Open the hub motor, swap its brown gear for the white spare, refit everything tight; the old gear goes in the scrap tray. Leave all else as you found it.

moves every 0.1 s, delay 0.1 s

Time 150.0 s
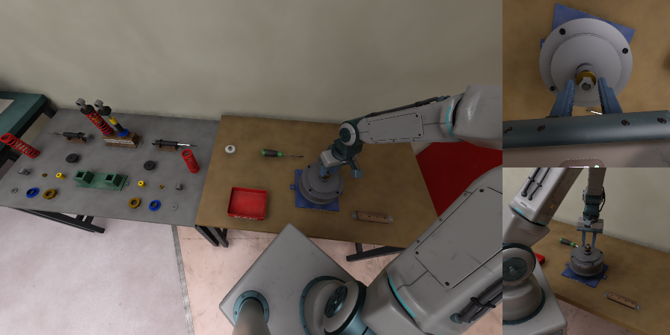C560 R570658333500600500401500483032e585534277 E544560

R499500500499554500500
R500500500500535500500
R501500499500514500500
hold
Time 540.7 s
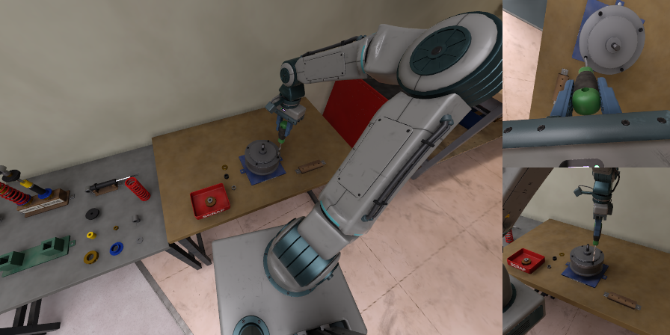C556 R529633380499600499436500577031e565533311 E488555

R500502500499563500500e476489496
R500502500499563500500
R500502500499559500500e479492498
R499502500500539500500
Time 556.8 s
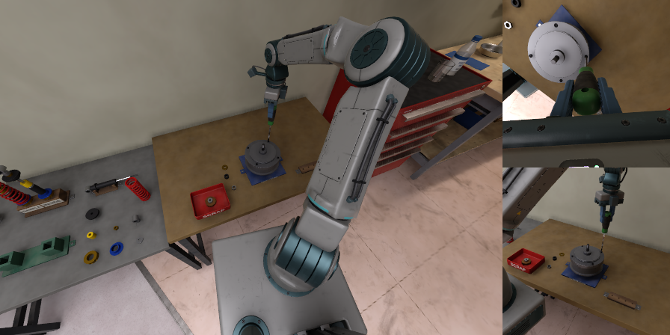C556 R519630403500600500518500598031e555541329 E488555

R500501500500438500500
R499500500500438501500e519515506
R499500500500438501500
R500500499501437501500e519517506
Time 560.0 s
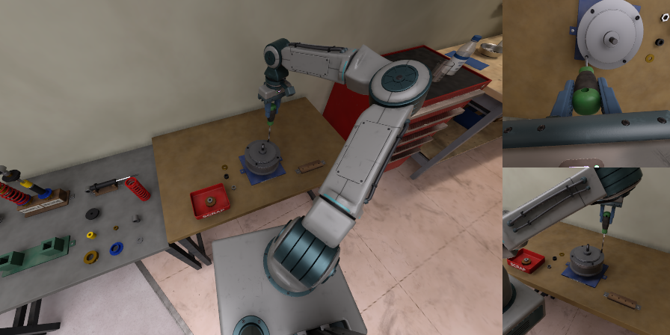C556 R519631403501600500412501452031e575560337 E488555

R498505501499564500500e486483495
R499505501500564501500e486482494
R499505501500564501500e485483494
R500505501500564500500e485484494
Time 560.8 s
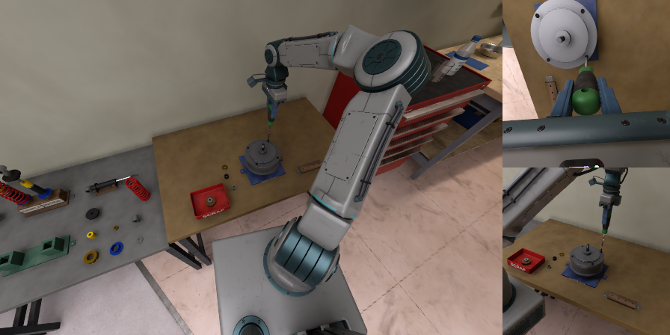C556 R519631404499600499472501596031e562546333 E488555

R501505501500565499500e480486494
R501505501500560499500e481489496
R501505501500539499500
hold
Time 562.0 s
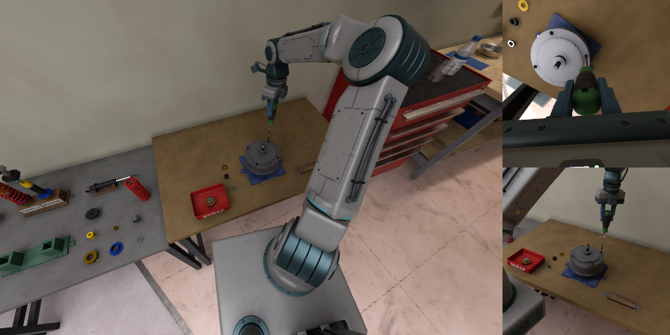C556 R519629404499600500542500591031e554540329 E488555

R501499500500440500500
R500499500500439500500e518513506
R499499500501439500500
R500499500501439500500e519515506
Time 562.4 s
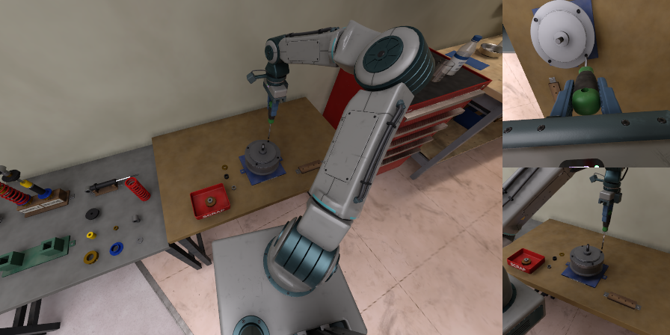C556 R519628403500600500459500591031e561544330 E488555

R500498500500439500500
R499499500500439500500e517518507
R499499500501439500500
R499499500501439500500e516519507
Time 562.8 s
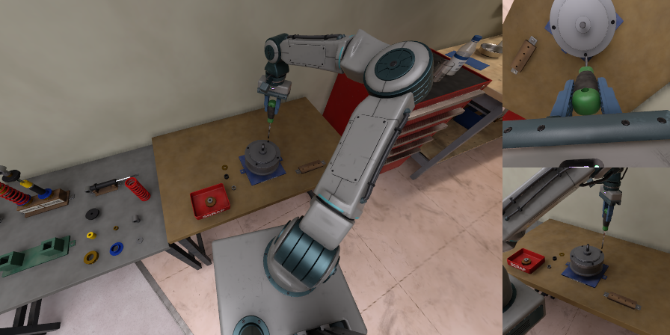C556 R519628403500600500404500527031e568551333 E488555

R499499500500439500500
R499500501500439500500e513521508
R499499501500438501500
R499499500500438501500e511520507
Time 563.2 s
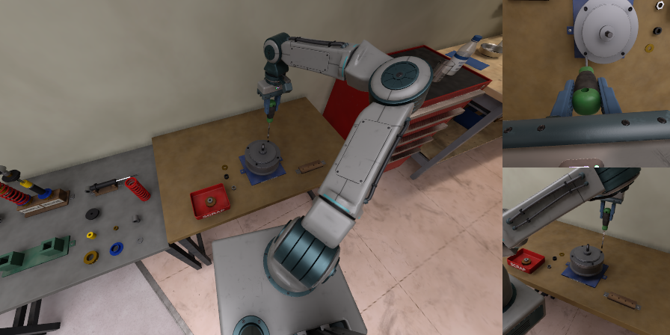C556 R519627404500600500418500443031e574558336 E488555

R499499500501439500500
R499500501501439500500e508519507
R499499501501439500500
R499500501501439500500e506520508
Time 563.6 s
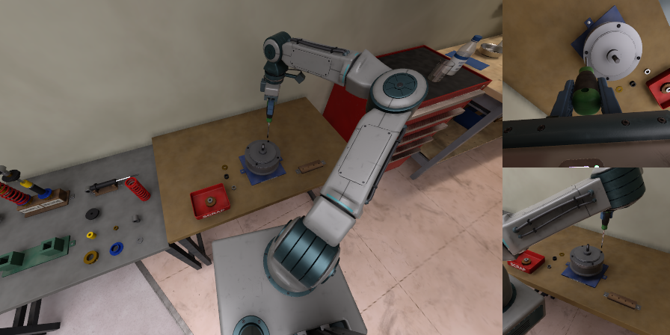C556 R518627404500600500491500400031e578566339 E488555

R499500500501438500500
R499501500501438500500e505519507
R499501500501440500500
R499503500501446500500e504516505
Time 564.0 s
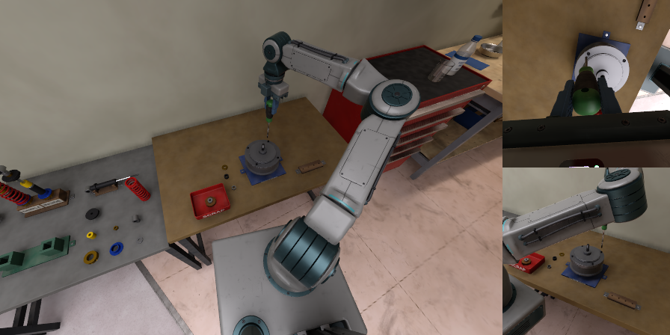C556 R518627404500600501571500430031e580573342 E488555

R499504500501455500500
R500503500500473500500
R500500500500489500500
hold
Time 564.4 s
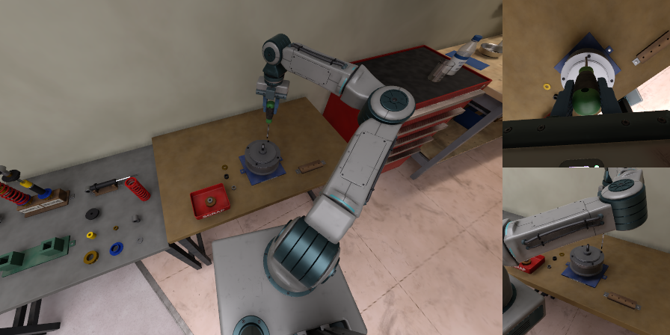C556 R518628404500600501597500475031e581578343 E488555

hold
R503500498500521500500e502497497
R506501497499542500500
R505502497499551500500e501489494
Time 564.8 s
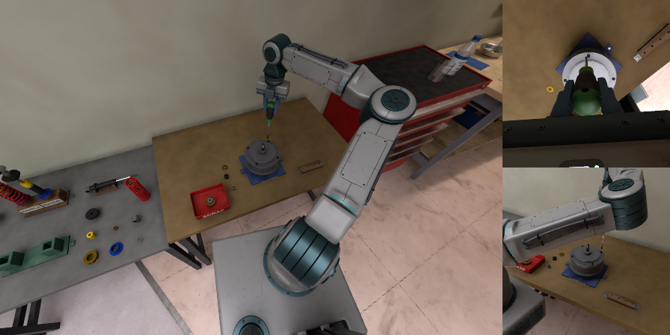C556 R519628404500600501591500458031e581578343 E488555

R502504499499548500500e499490496
R500507500499531500500e499496499
R500509500
R500506500500502500500
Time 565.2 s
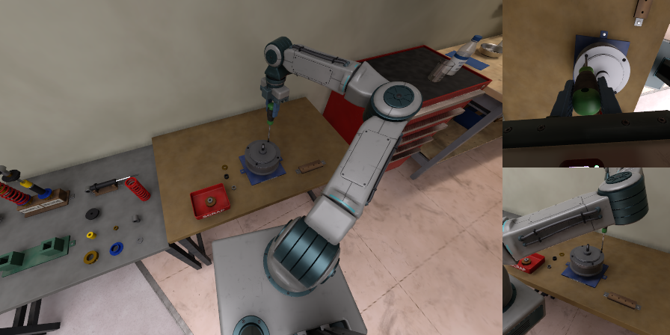C556 R520630404500600500556500417031e581574341 E488555

R500502500
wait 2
R500502500
R500503500
R500503500
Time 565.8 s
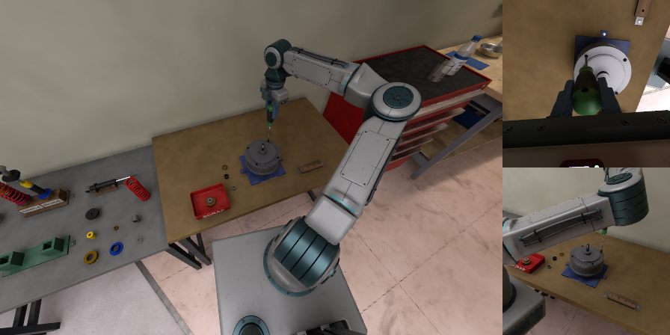C556 R519632404500600500555500417031e581575341 E488555

hold
hold
R500503500500524501500
R500503500499548500500e497489496
R499502500499560500500
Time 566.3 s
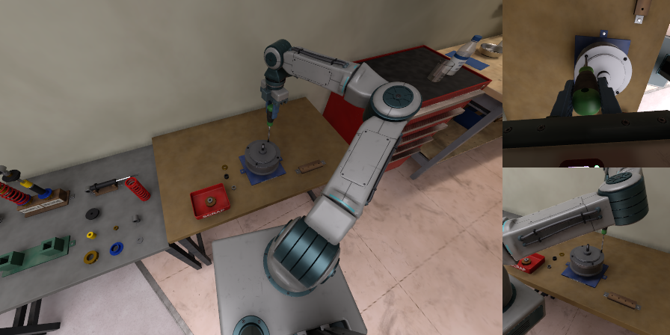C556 R519632404500600500545500411031e581574341 E488555

R499502500499561500500e493484496
R499502500499561500500
R499502500499561500500e492484495
R498502500499561500500
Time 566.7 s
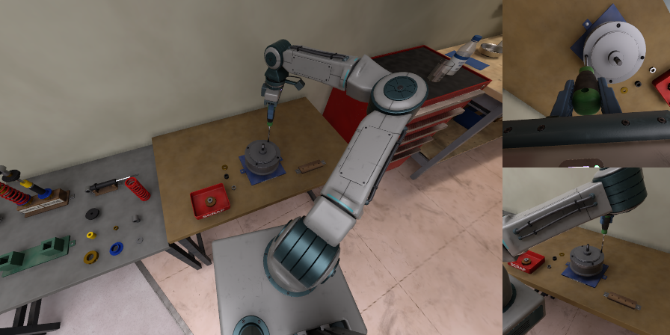C556 R519632404500600500463500407031e578567339 E488555

R498502500499561500500e490483495
R498502500500561500500
R499502500500561500500e489483494
R499502500500561501500
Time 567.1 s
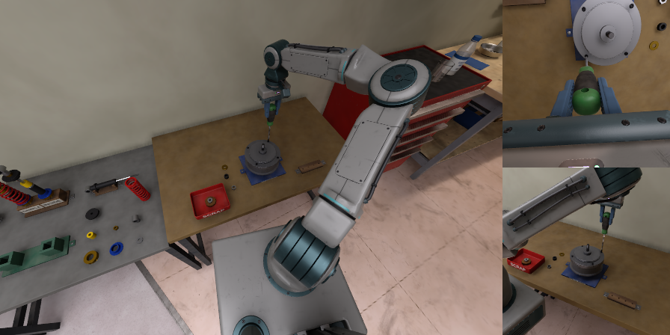C556 R519632404501600500405501469031e574559337 E488555

R499502500500561501500e487483494
R498502500499561501500
R498502500499561500500e483484495
R498502500500561500500
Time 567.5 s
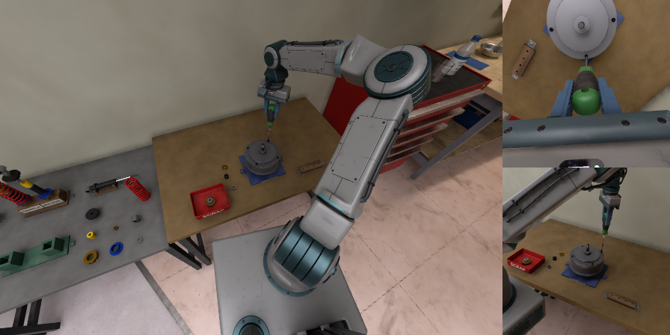C556 R519632404501600500415500552031e568551334 E488555

R499502500500561500500e483485495
R499502500500561501500
R499502500500561501500e483488496
R498502500500561500500
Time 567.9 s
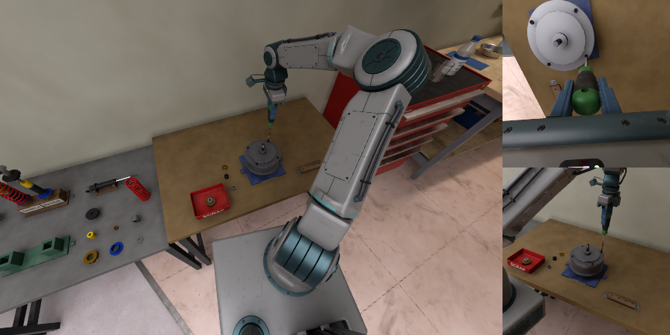C556 R519632403501600500485500599031e560545332 E488555

R498502500500557500500e483490497
R499502500500536501500
R499502500500514501500
R499502500
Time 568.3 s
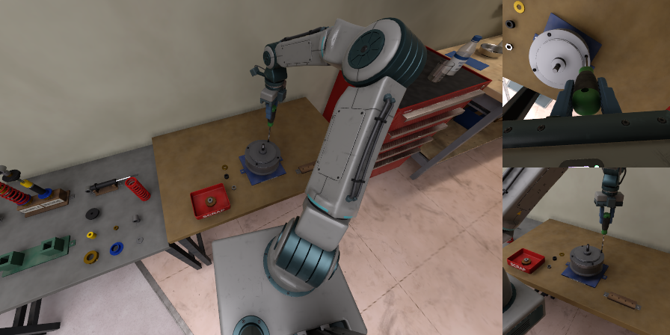C556 R519632403501600500555499583031e554541330 E488555

hold
R499501500500496501500
R500497500500475501500
R500492500500452501500e516507501
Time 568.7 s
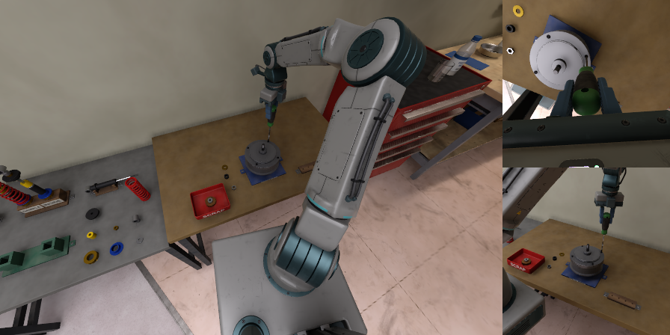C556 R519632403501600500556499583031e554541330 E488555

R500493500500440501500e520511502
R502498500500438500500e521514505
R500501501501437500500
R500500501501437501500e519516506
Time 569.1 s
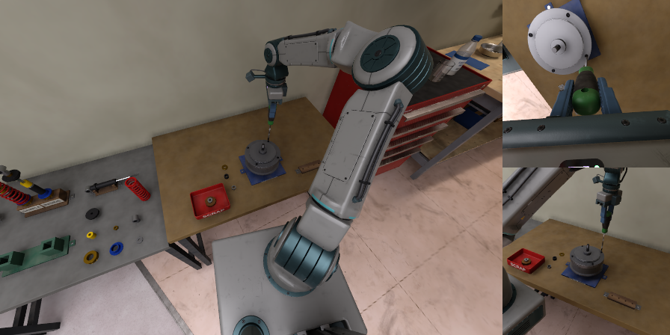C556 R519630403500600500483500599031e561545331 E488555

R500500499500438500500
R500500500500438500500e518518507
R499500500500438500500
R500500500500438501500e518521507
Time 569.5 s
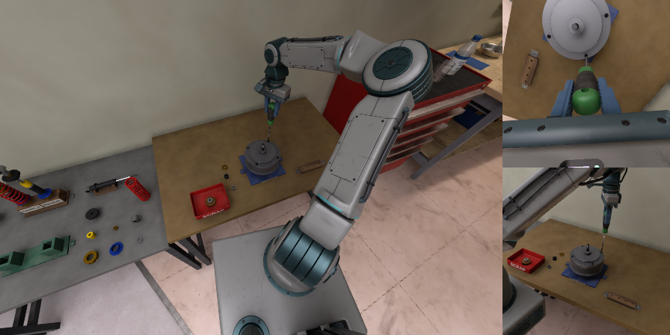C556 R519630403500600500412500548031e568551333 E488555

R501500500501438500500
R500500500501437500500e515521506
R500500500501437500500
R500500500500438500500e512521507
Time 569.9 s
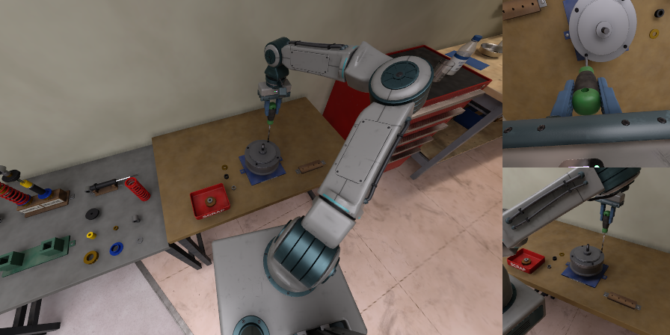C556 R519630403500600500407500462031e575559336 E488555

R500500500500438500500
R500500500501437500500e510521506
R500500500501437501500
R500500499500438501500e508520506
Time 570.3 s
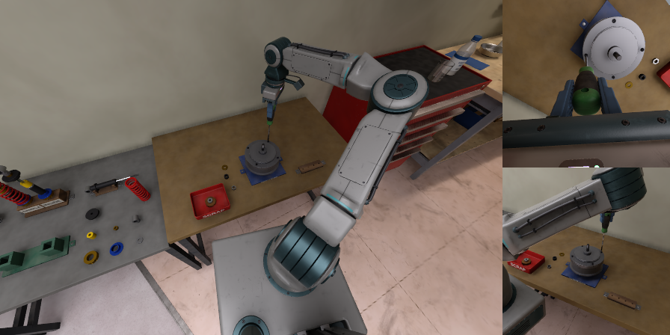C556 R519630404500600500472500404031e579568339 E488555

R500500500500438500500
R500501500501437500500e505518506
R500501500501437500500
R501503500501442501500e505519505
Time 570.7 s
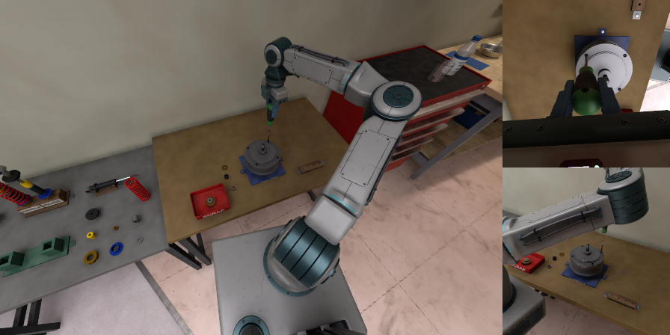C556 R519630404500600500557500418031e582575341 E488555

R500505500501462501500
R500507500500489500500
R499504499500522500500
R499503500499548500500e498490497
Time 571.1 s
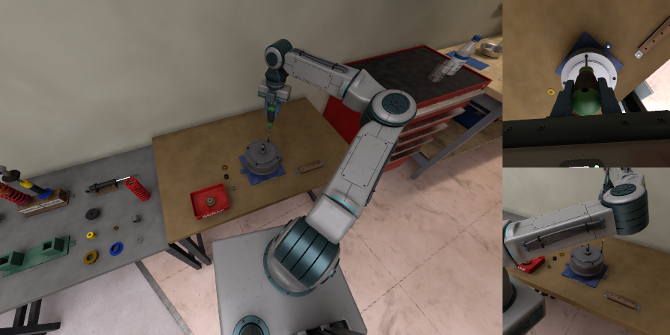C556 R519632404500600500591500459031e583580343 E488555

R500503500499561500500
R499502500499563500500e496486496
R499502500499563500500
R499502500499563500500e494483495
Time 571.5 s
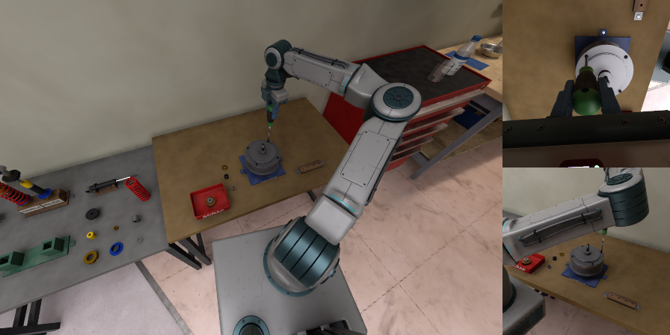C556 R519632404500600500538500408031e582575341 E488555

R499502500499564500500
R499502500499564500500e492482495
R499502500499564500500
R499502500499564500500e491483495
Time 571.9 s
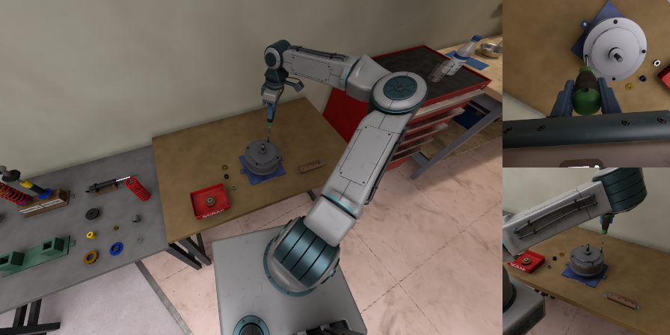C556 R519632404500600500452500412031e579567339 E488555

R499502500499564500500
R499502500499563500500e489482494
R499502500500563500500
R499502500500563500500e486482494
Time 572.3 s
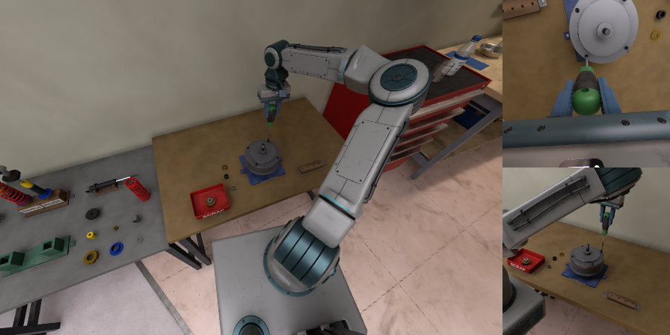C556 R519632404501600500402501483031e574559337 E488555

R499502500500563500500
R499502500500563500500e484483494
R499502500500564500500
R499502501500564501500e483485495
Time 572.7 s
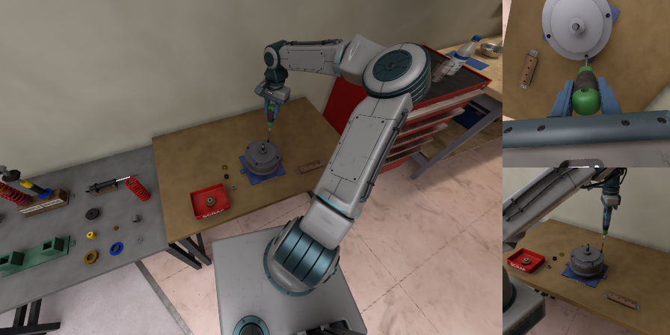C556 R519632403501600500425501566031e567551334 E488555

R499502501500563501500
R499502500500563500500e482486496
R499502500500563500500
R500502500500559500500
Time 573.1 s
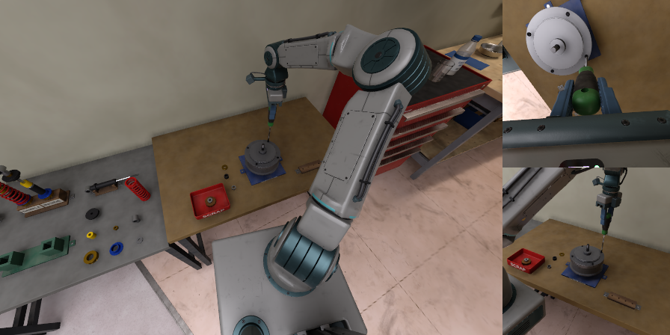C556 R519632403500600500505500600031e560545332 E488555

R500502501500538500500
R500502501500516500500e497500500
hold
R500502500
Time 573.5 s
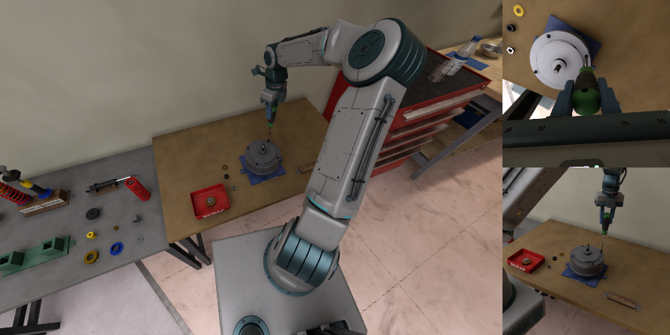C556 R519632403501600500557500582031e555541330 E488555

R500501500500496500500
R499497500500475500500
R500492500500452500500e515507501
R500493500501440501500e520511503
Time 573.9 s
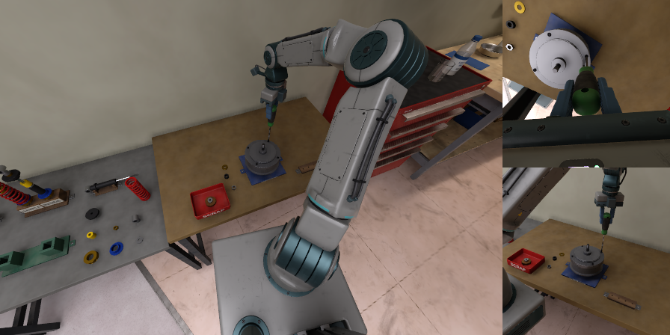C556 R519632403501600500546500589031e556542330 E488555

R501498500501438501500e521514505
R500501500500438500500
R500500500500437500500e519516507
R500499500500437500500
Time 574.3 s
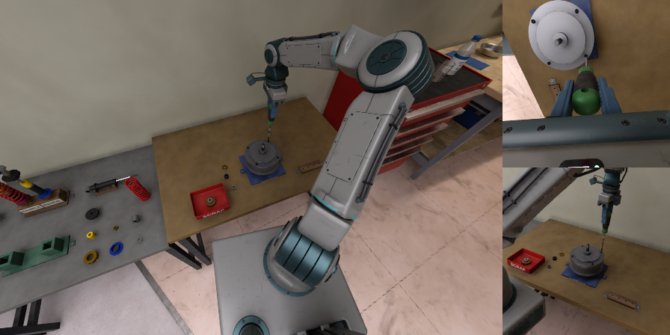C556 R519630403500600500462500592031e564547332 E488555

R501500501500438501500e519520507
R500500500501438501500
R500500500501438500500e516520506
R499500499501437500500
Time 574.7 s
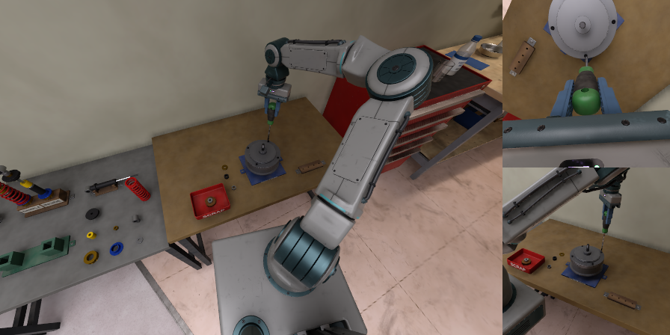C556 R519630403500600500404500528031e571554334 E488555

R500501500500437500500e513521508
R500500500500438500500
R500500500501438500500e511521507
R499500500501438501500
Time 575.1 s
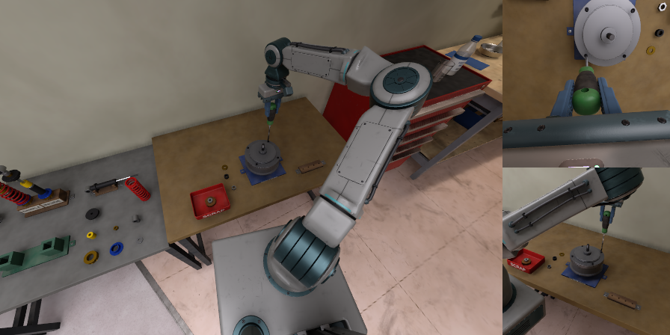C556 R519630403500600500418500442031e576562337 E488555

R500500500501437501500e509521507
R500499500501437500500
R500500500501437500500e506519507
R500500500501438500500
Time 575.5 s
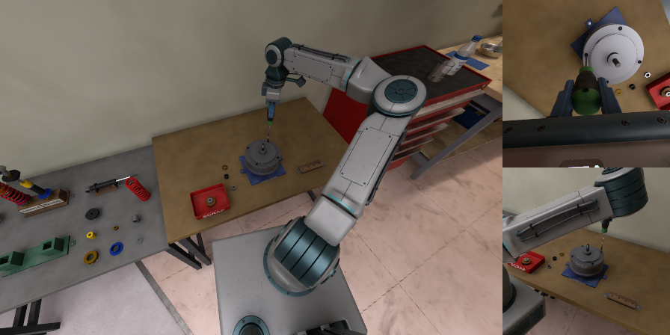C556 R519630403500600500494500400031e580570340 E488555

R500501500500438500500e505519506
R500501500501438500500
R500503500501441500500e503517505
R500505500500462500500
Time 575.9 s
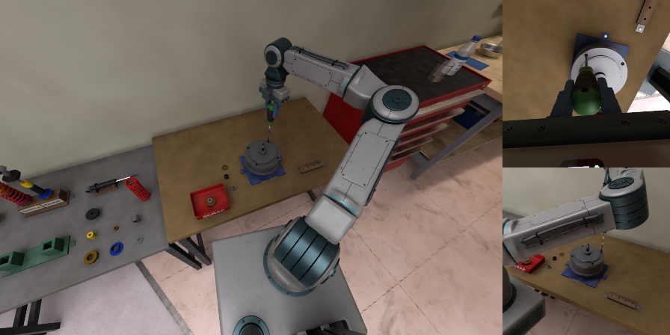C556 R519631404500600500574500432031e582578342 E488555

R500506500500489500500
R500504500500522500500e500497499
R500503499500547500500e499491497
R500503500499561500500
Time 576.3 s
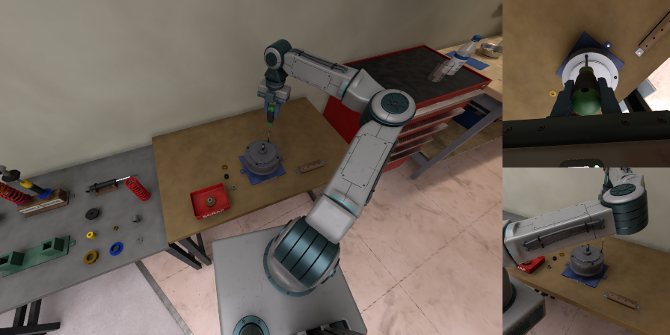C556 R519632404500600500586500450031e583580343 E488555

R500502500499564500500e496485496
R499502500499564500500
R499502500499563500500e495484495
R499502500499564500500
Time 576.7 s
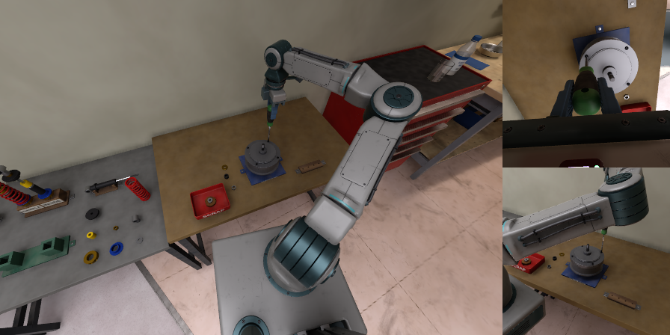C556 R519632404500600500517500401031e581574341 E488555

R499502500499564500500e493483495
R499502500499564500500
R499502500499563500500e492482494
R499502500499563500500
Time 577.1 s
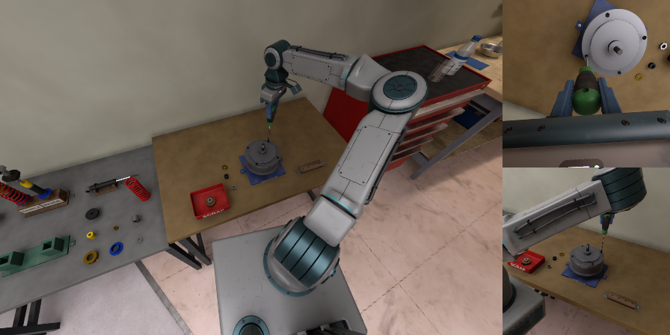C556 R519632404500600500434501425031e578566339 E488555

R499502500499563500500e490482494
R499502500500563500500
R499502500500563500500e488483494
R499502500500563501500
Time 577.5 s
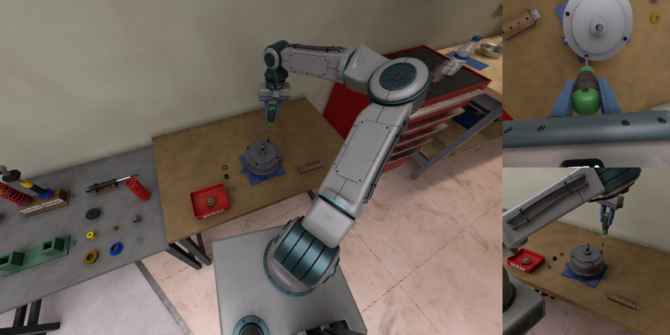C556 R519632404501600500400501505031e573558336 E488555

R499502500500563501500e485483494
R499502500500563500500
R499502500500563500500e483484495
R499502500500563500500
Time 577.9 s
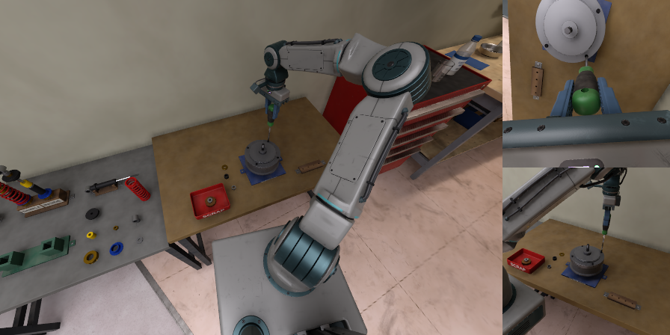C556 R519632403501600500442500581031e566550334 E488555

R500502500500563500500
R500502501500563500500e481487495
R499502501500559500500
R500502500500538500500
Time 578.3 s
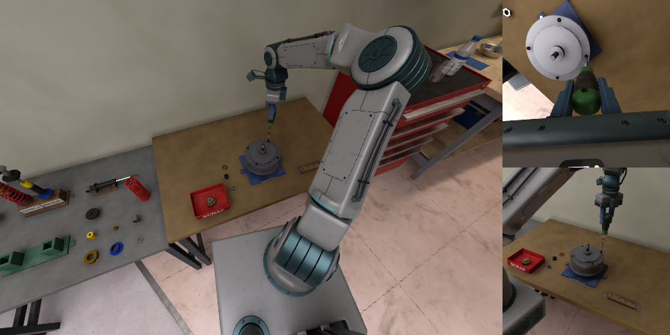C556 R519632403501600500527500596031e559544331 E488555

R500502500500515500500
hold
hold
R500497500500475500500e510504501
